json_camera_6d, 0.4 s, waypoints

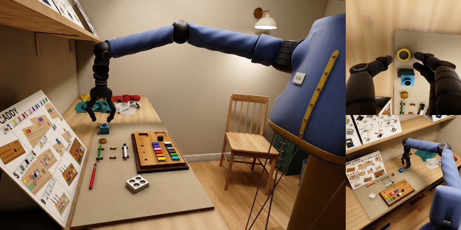R -390 15 1092, -9 95 29, 96 1 28, 53, tips 0 -38 177, 15 37 178, -15 37 178. Base. Camera 1237, 8 -95 -30
{"arm": {"position": [-0.390, 0.015, 1.092], "rotation": [-0.262, -0.306, 0.915, 0.961, 0.007, 0.277], "gripper": 0.053, "thumb": [0.000, -0.038, 0.177], "index": [0.015, 0.037, 0.178], "middle": [-0.015, 0.037, 0.178]}, "base": [0.000, 0.000, 0.000]}

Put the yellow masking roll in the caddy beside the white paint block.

{"arm": {"position": [-0.394, 0.047, 1.103], "rotation": [-0.262, -0.309, 0.914, 0.961, -0.001, 0.275], "gripper": 0.053, "thumb": [0.000, -0.038, 0.177], "index": [0.015, 0.037, 0.178], "middle": [-0.015, 0.037, 0.178]}, "base": [0.000, 0.000, 0.000]}
